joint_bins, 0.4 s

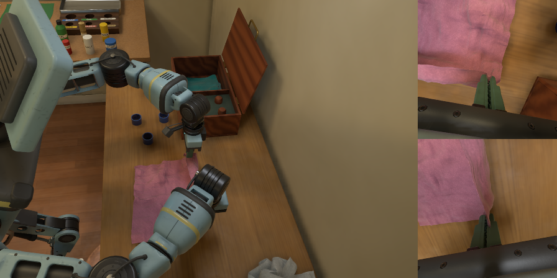R joints 124 24 -86 71 -85 93 -43, 618 -143 84, -5 8 -100, 100 0 -5, 2. L joints 130 16 -97 66 100 -90 49, 618 105 84, -6 0 -100, 1 100 0, 2. Torso joints 309. Base. Camera 488 -597 959, 18 64 -74, 98 -19 7

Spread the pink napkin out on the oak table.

119 108 125 81 122 120 100 0 114 106 127 76 121 132 98 7 128 128 128 128
